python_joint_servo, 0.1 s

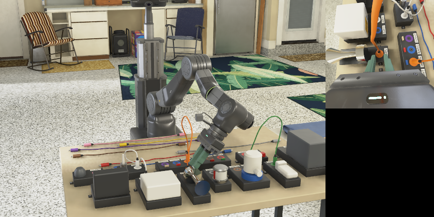R joints -9 62 40 -36 86 105, 767 -72 71, -1 -60 -80, -100 1 0, 24. Torso joints 328. Base. Camera 2094 -545 710, -92 25 -30, 27 96 -1
arm.servo_j([-0.161, 1.081, 0.693, -0.633, 1.508, 1.825])
arm.gripper.move(0.024)
torso.move(0.328)
base.move(0.000, 0.000, 0.000)

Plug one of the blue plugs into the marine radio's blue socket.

arm.servo_j([-0.166, 0.991, 0.731, -0.444, 1.503, 1.784])
